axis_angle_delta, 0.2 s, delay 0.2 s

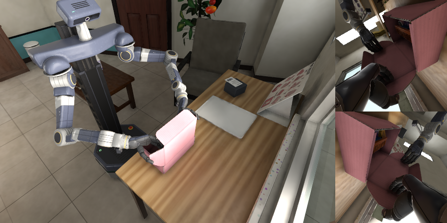R 697 -139 951, 98 -1 -21, 1 100 -1, 55, tips 15 9 124, 21 79 126, 4 80 125, -12 80 122, -28 82 109. L 698 135 953, 98 0 -21, 0 100 0, 41, tips 15 -18 124, 21 -72 125, 4 -76 124, -13 -74 122, -28 -76 109. Base. Camera 1014 -399 1621, -49 52 -70, 74 67 -2

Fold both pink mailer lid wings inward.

right position: -0.7 1.2 0.0; rotation: 0.05 -0.02 -1.00 11.1; gripper: 3.6; thumb: 0.0 0.4 0.1; index: 0.0 0.0 0.0; middle: 0.0 -0.1 0.1; ring: 0.0 0.1 0.0; little: 0.0 0.0 0.0
left position: -0.9 -1.0 -0.1; rotation: -0.02 0.00 1.00 11.2; gripper: 5.3; thumb: -0.1 0.7 0.2; index: 0.0 -0.7 0.1; middle: 0.0 -0.4 0.1; ring: 0.0 -0.6 0.0; little: 0.0 -0.6 0.0
base: 0.0 0.0 0.0
